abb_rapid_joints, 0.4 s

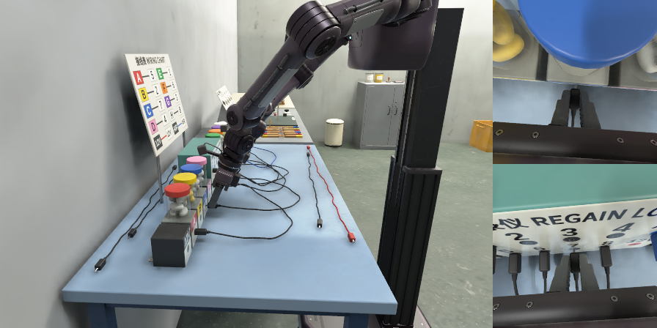R joints 44 12 -82 64 -20 -52 -82, 566 3 46, 54 0 -84, 1 -100 0, 13. L joints 73 35 -124 73 -27 -17 -51, 567 247 41, 38 1 -92, 0 -100 -1, 13. Torso joints 915. Base. Camera 407 1150 462, 6 -95 -31, -100 -6 0
T_ROB_R: MoveAbsJ [43.5,11.7,-82.4,63.8,-19.6,-51.9,-82.4], vmax, fine, tool0;
T_ROB_R: g_MoveTo 12.9;
T_ROB_L: MoveAbsJ [73.2,35.1,-124.0,73.3,-27.2,-17.1,-51.0], vmax, fine, tool0;
T_ROB_L: g_MoveTo 13.1;
Set_torso [915.0];
Set_base [0.0,0.0,0.0];

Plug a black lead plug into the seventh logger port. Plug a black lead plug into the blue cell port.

T_ROB_R: MoveAbsJ [44.5,10.0,-82.0,59.9,-19.5,-49.7,-83.3], vmax, fine, tool0;
T_ROB_R: g_MoveTo 0.0;
T_ROB_L: MoveAbsJ [72.7,33.3,-123.5,69.6,-27.2,-15.2,-51.4], vmax, fine, tool0;
T_ROB_L: g_MoveTo 0.0;
Set_base [-0.2,0.0,0.0];
